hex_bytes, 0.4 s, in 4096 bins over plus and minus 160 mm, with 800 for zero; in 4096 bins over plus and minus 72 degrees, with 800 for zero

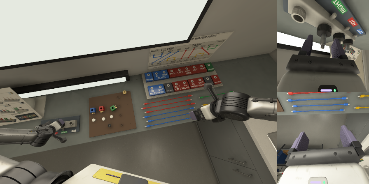R 307 505 93, -4 100 8, 94 1 33, 94. L -552 739 52, -29 87 41, -81 1 -59, 56. Base. Head 12 69. Camera 836, 0 93 36, 100 0 0

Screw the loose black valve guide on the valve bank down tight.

8008008008008008000008007FD8037EEA6C7F7684800800800800800
